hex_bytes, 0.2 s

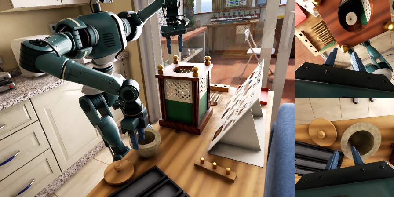R -88 438 563, 0 100 2, 41 -2 91, 40. L 112 203 947, 1 100 0, -96 1 -29, 46. Base. Camera 536, -5 43 90, 99 12 0

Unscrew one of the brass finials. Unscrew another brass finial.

7DE83B6387FE7F599F94F80080080080080080095F800800800
